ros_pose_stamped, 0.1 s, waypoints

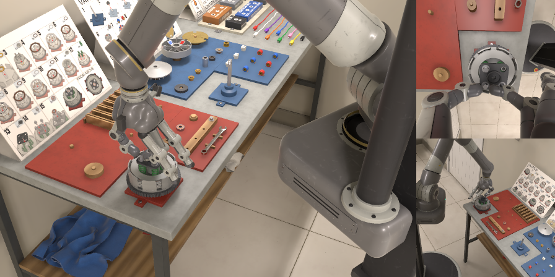R 458 310 109, 0 -1 -100, -89 -45 0, 12, tips 0 -19 158, 30 116 164, 0 16 160, -30 113 166. Base. Camera -366 689 862, 65 -45 -61, -57 -82 1
pose: {position: {x: 0.4581, y: 0.3104, z: 0.1093}, orientation: {x: 0.853, y: -0.522, z: 0.002, w: 0.002}}
gripper: {position: 0.0116}
thumb: {thumb_x: 0.0000, thumb_y: -0.0186, thumb_z: 0.1578}
index: {index_x: 0.0303, index_y: 0.1159, index_z: 0.1640}
middle: {middle_x: 0.0000, middle_y: 0.0163, middle_z: 0.1602}
ring: {ring_x: -0.0303, ring_y: 0.1128, ring_z: 0.1662}
base: {forward: 0.0000, left: 0.0000, turn_left: 0.000}

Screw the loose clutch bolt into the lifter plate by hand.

pose: {position: {x: 0.4583, y: 0.3108, z: 0.1104}, orientation: {x: 0.917, y: -0.398, z: 0.002, w: 0.002}}
gripper: {position: 0.0120}
thumb: {thumb_x: 0.0000, thumb_y: -0.0196, thumb_z: 0.1587}
index: {index_x: 0.0303, index_y: 0.1239, index_z: 0.1580}
middle: {middle_x: 0.0000, middle_y: 0.0163, middle_z: 0.1599}
ring: {ring_x: -0.0303, ring_y: 0.1238, ring_z: 0.1572}
base: {forward: -0.0010, left: 0.0000, turn_left: 0.001}
